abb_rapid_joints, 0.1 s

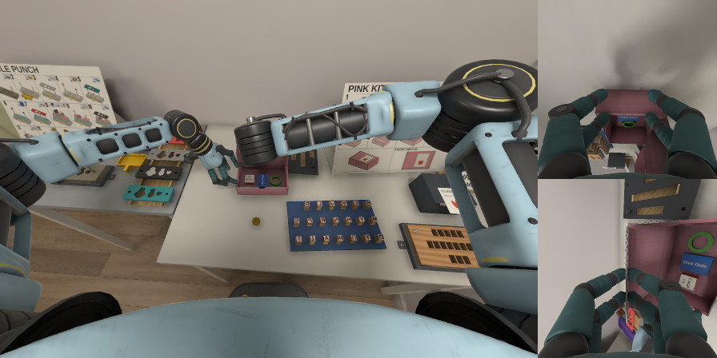R joints 101 14 -105 109 47 -82 -77, 520 23 187, 75 1 -66, -66 0 -75, 0, tips 19 -7 130, 19 7 131, -19 6 131, -19 -7 131. L joints 83 48 -99 96 101 -60 -137, 486 129 57, 0 -39 -92, 100 0 0, 50, tips 18 33 131, 19 -33 131, -19 -33 131, -19 34 131. Torso joints 676. Base. Head 0 56. Camera 122 1 564, 56 0 -83, 0 -100 0
T_ROB_R: MoveAbsJ [101.0,13.7,-105.3,108.7,46.8,-81.7,-76.8], vmax, fine, tool0;
T_ROB_R: g_MoveTo 0.0;
T_ROB_R: Set_thumb [18.7,-7.0,130.0];
T_ROB_R: Set_index [18.6,6.7,130.9];
T_ROB_R: Set_middle [-18.6,6.4,130.9];
T_ROB_R: Set_ring [-18.6,-7.4,130.7];
T_ROB_L: MoveAbsJ [83.3,47.7,-99.5,95.8,101.4,-59.6,-137.4], vmax, fine, tool0;
T_ROB_L: g_MoveTo 50.1;
T_ROB_L: Set_thumb [18.4,33.3,130.9];
T_ROB_L: Set_index [18.6,-33.1,131.0];
T_ROB_L: Set_middle [-18.6,-33.4,130.9];
T_ROB_L: Set_ring [-18.6,33.6,130.8];
Set_torso [676.0];
Set_base [0.0,0.0,0.0];
Set_head [-0.1,55.9];

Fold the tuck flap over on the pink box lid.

T_ROB_R: MoveAbsJ [101.0,13.8,-105.3,108.6,46.8,-81.4,-76.9], vmax, fine, tool0;
T_ROB_R: g_MoveTo 4.6;
T_ROB_R: Set_thumb [18.7,-12.0,130.0];
T_ROB_R: Set_index [18.6,10.7,130.9];
T_ROB_R: Set_middle [-18.6,10.4,130.9];
T_ROB_R: Set_ring [-18.6,-12.4,130.7];
T_ROB_L: MoveAbsJ [83.0,47.0,-100.3,95.5,100.0,-59.1,-136.7], vmax, fine, tool0;
T_ROB_L: g_MoveTo 50.5;
T_ROB_L: Set_thumb [18.4,33.5,130.9];
T_ROB_L: Set_index [18.6,-33.4,131.1];
T_ROB_L: Set_middle [-18.6,-33.8,132.1];
T_ROB_L: Set_ring [-18.6,35.8,131.5];
Set_head [-0.1,55.8];
